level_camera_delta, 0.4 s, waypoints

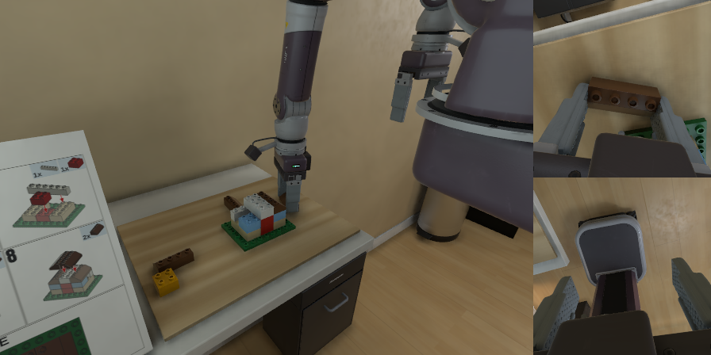R 320 150 615, 0 100 0, 86 0 51, 94. L 53 352 584, 0 100 0, 21 0 -98, 63. Base. Camera 379, 0 45 89, 100 -1 0

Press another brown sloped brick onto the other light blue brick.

R500500500 L499476499500500500482 B500500500
